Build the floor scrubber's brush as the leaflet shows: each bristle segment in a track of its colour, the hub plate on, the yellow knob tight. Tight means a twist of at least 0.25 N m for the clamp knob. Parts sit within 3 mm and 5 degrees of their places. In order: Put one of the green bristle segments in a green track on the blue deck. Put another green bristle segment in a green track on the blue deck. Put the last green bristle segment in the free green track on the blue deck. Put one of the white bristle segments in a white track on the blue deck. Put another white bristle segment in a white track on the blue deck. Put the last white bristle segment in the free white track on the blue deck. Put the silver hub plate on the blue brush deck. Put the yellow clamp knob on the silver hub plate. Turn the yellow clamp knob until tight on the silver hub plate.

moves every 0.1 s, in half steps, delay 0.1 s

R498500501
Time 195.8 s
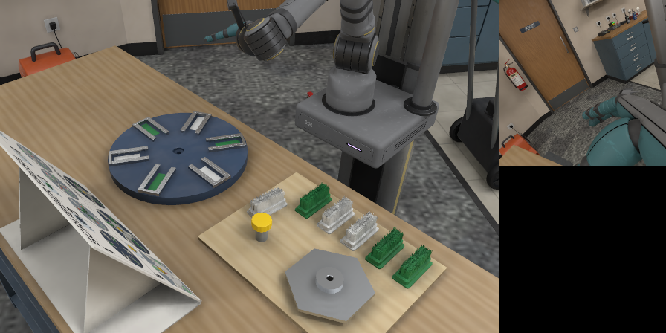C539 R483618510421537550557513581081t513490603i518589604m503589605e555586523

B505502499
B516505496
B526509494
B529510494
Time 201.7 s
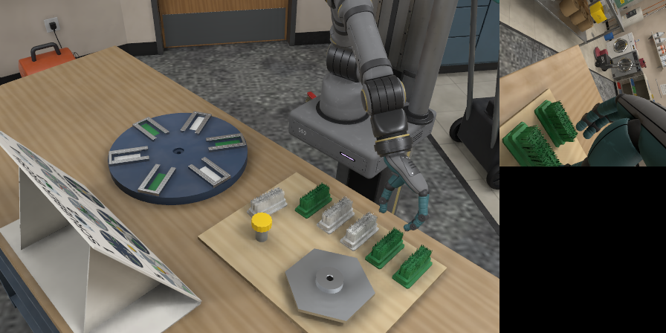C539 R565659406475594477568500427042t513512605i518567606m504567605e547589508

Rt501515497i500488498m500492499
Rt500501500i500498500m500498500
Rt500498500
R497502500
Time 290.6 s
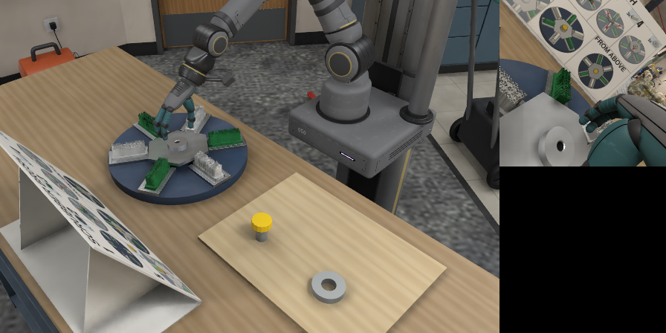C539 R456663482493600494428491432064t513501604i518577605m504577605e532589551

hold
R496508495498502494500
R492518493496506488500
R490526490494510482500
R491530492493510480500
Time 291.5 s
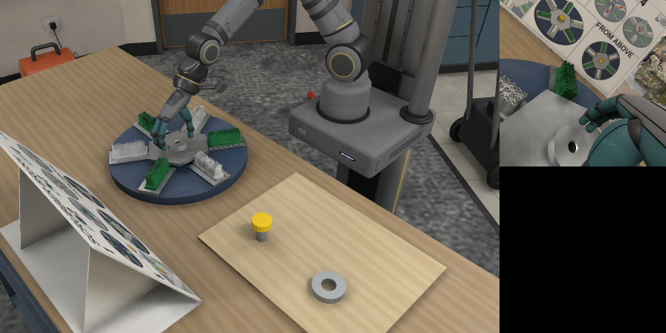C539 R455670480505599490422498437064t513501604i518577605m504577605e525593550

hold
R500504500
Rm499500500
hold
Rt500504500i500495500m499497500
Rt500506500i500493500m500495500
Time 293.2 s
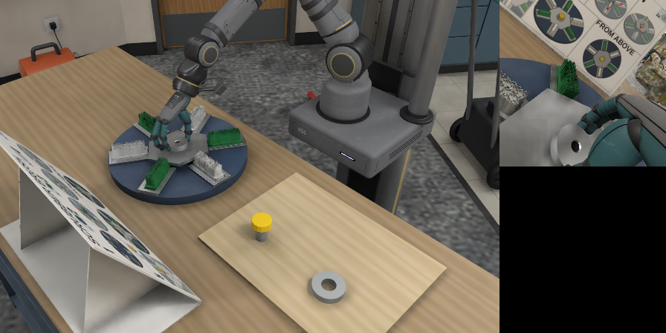C539 R455671480506599489422498437044t512512605i518565605m503571605e525593551

Rt505540485i499471491m500489498
R499504498t505540485i499469490
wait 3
R500498500
R498494501
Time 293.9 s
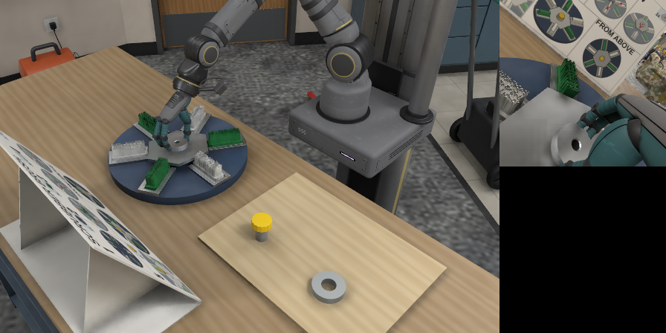C539 R455671480506599489422498437038t512514605i519565605m503564604e525593551

R500492503504496505500
R501490502504494509500
R501490502505492514500
R502490499506492515500
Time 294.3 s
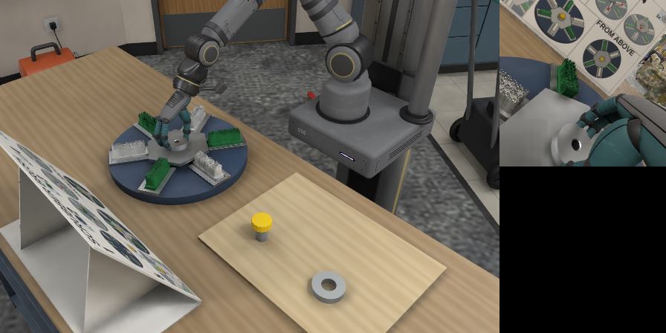C539 R455670481504599490423497436038t511514604i520565606m503565604e526593551

R500490500506492515500t508539484i497469489
R502492499505492514500
R501494502504494509500
R500492500
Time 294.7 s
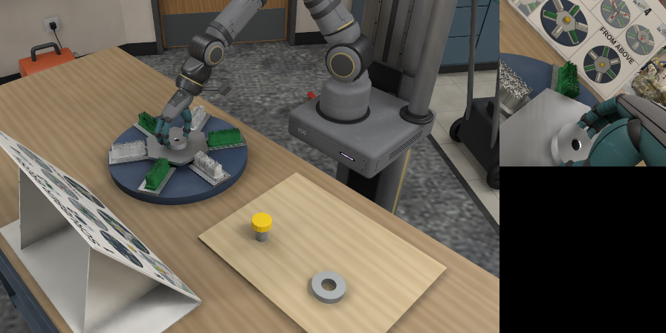C539 R455669481496600494427493432038t513514605i518565605m503564604e528591550

hold
hold
hold
hold
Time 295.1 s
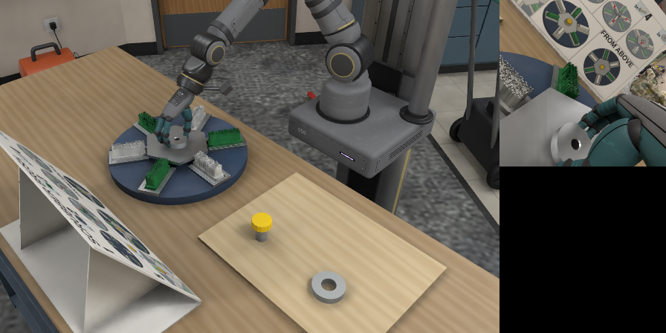C539 R455669481495600495427492432038t514514605i518566605m503564604e529591549

R501500502500494503500
R502500503498490504500
R501504504t503539484
R502508503498494501500
R502508503
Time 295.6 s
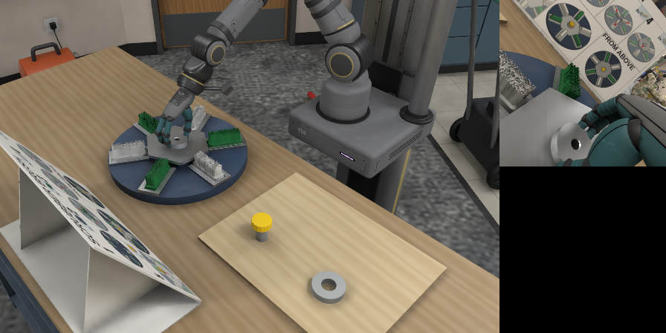C539 R455669481493600494430491429038t514514605i518566605m503564604e528591551

R506506505
R504504505502500496500
R501504502507500492500
R499508498510500490500
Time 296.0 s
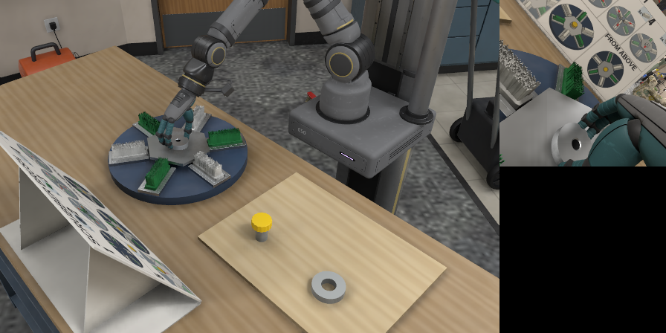C539 R456670482494600493431491428038t512515604i518566605m503565605e528592552

R498508497512500489500
R498510497
R498510497
hold
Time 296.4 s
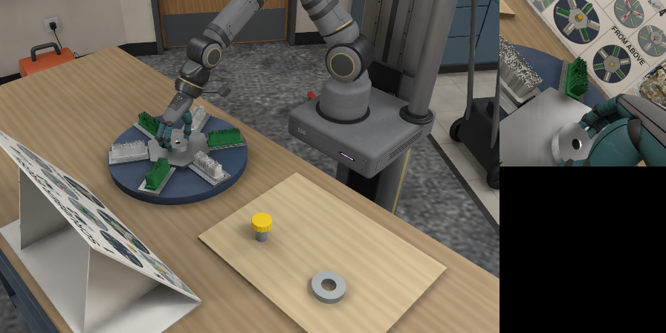C539 R456672481499600499431498428038t513515604i518566605m503565605e526593550

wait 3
R500500500t502521495i500483496m501496499
R500498500t500501500i500499500m500499500
Rt500499500i500501500m500501500
R500494500t500499500i499501500m500502500
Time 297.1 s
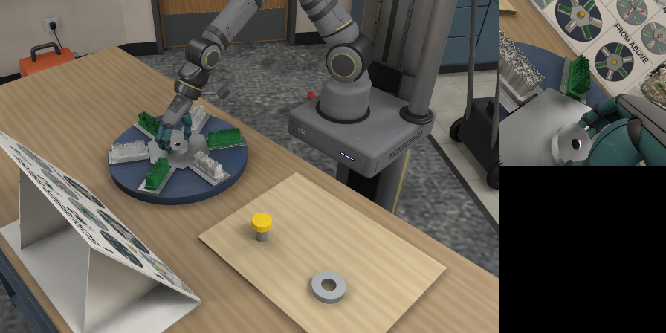C539 R456673481500600499430499428042t512513605i518568606m503566605e525593550

R500478500t500499500i500502500m500502500
R500460497500498500500t500498500i500502500m500503500e508498514
R510436483497492502500t500490499i500508500m500508500e512496516
R521422462495484504500i500508500m501509501e515494514
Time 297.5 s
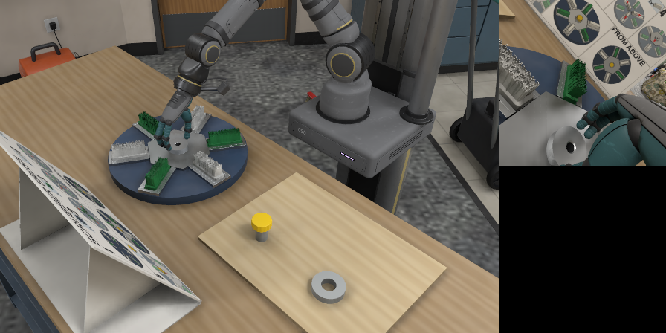C539 R456669481499600499431499428046t512511605i518570606m503569605e526593550

R539426431492478506500t500494500i500505500m501506501
R554442405492474506500i500499499m501501500
R568460387492472506500i500498500
R575470379490472507500t501501500
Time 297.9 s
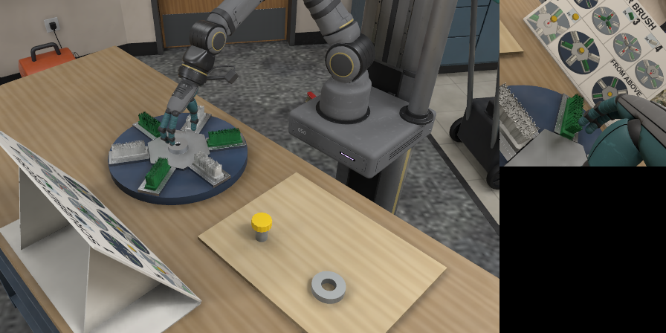C539 R462658470497600495440494420060t512503604i518575605m504575605e528592551

R582476379490472507500
R583480381489472506500
R587484383489472506500
R587486383489472506500
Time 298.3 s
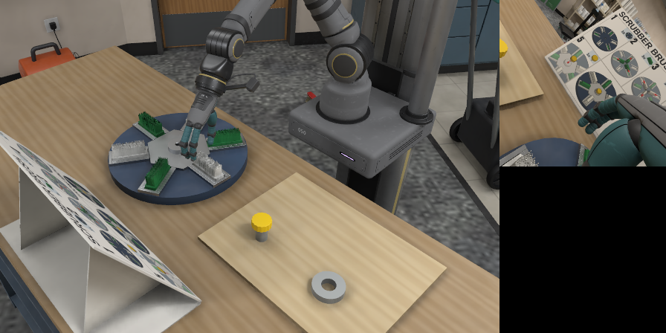C539 R476654449494599489455487412058t513504604i518575606m504575605e528590543

R591490385489472506500
R595494387488474504500
R598498390488472504500
R597502396488474504500
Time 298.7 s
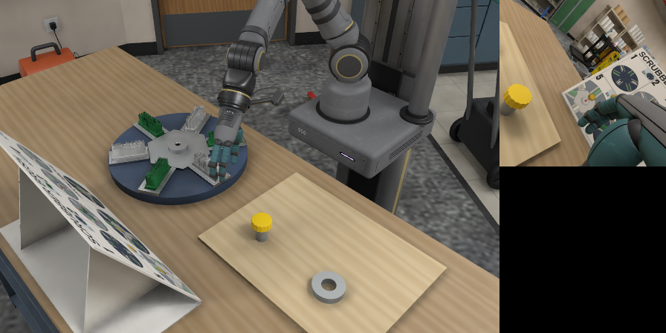C539 R491653431493598482468481407058t513504604i518575606m504575605e527590534

R585504409490476503500
R571506427491480502500e491512457
R547504453e491510474
Re495506486
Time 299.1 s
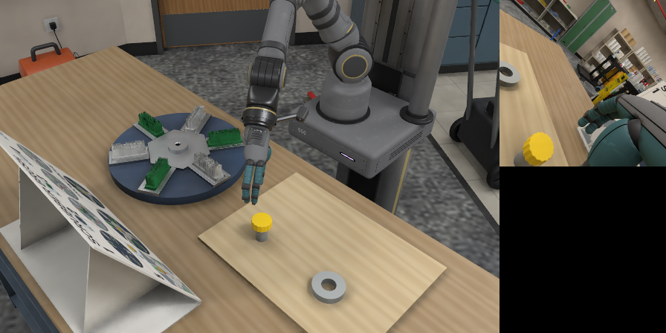C539 R503654418494597477480476405058t513504604i518575606m504575605e526592527

hold
hold
hold
R499512496506500498500
R497526490515500496500
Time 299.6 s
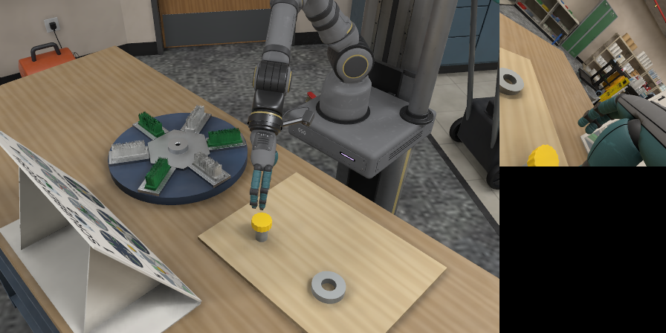C539 R504654417495597476480476405058t513504604i518575606m504575605e526592526

R496540485524500495500
R495546484526500495500
R495550486528500494500
R497550490528500494500
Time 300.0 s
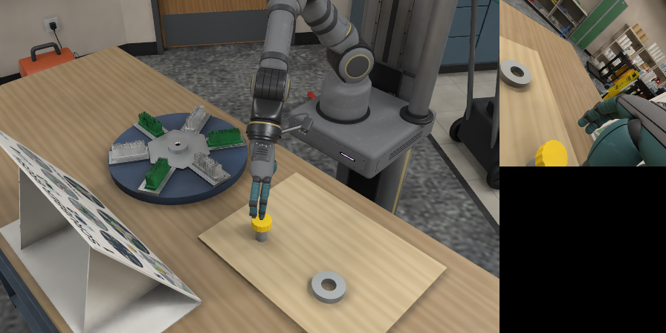C539 R504659415497599486480486403058t513504604i518575606m504575605e524595521

R498548494521500494500
R499542496515500496500
R499530498
hold
